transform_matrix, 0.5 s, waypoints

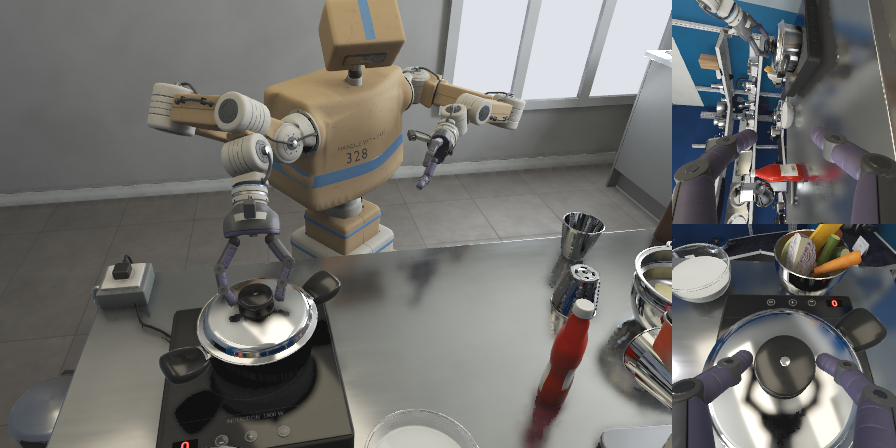R 396 -652 174, 55 -46 -69, -64 -77 0, 59, tips 0 -37 146, 0 38 147. L 368 -134 178, 27 -95 -17, -21 12 -97, 50, tips 0 34 146, 0 -33 147. Camera 893 -1002 715, -56 61 -56, 74 67 0
right matrix: 0.535 -0.642 0.550 0.396 -0.443 -0.767 -0.464 -0.652 0.720 0.004 -0.694 0.174; gripper: 0.059; thumb: 0.000 -0.037 0.146; index: 0.000 0.038 0.147
left matrix: -0.940 -0.210 0.269 0.368 -0.298 0.118 -0.947 -0.134 0.167 -0.970 -0.174 0.178; gripper: 0.050; thumb: 0.000 0.034 0.146; index: 0.000 -0.033 0.147

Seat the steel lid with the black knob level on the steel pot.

right matrix: 0.534 -0.642 0.550 0.395 -0.443 -0.767 -0.464 -0.651 0.720 0.004 -0.694 0.180; gripper: 0.078; thumb: 0.000 -0.047 0.146; index: 0.000 0.047 0.147
left matrix: -0.940 -0.210 0.269 0.368 -0.298 0.118 -0.947 -0.134 0.167 -0.971 -0.174 0.178
